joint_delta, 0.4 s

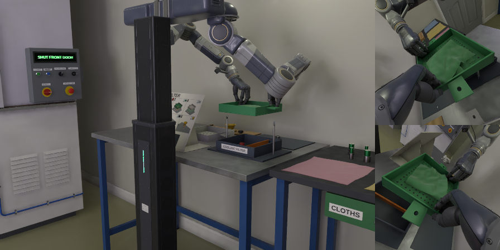R joints 62 51 -70 85 85 -94 -73, 436 -237 1067, -2 0 -100, -1 100 0, 0, tips 15 40 124, 22 53 125, 3 53 125, -12 53 122, -28 52 110. L joints 16 101 -129 87 -29 26 116, 436 -24 1068, -3 0 -100, 0 100 0, 0, tips 15 -39 124, 21 -51 126, 1 -52 125, -13 -52 121, -28 -51 110. Torso joints 773. Base. Camera -994 -1153 1270, 67 72 -17, 73 -68 -1

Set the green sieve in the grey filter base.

R604486489530503450452500t505542474i497480489m503486492r501493497l501496499 L409528462539509413581501t506457474i497524487m503512494r501505498l502504498 B500500500
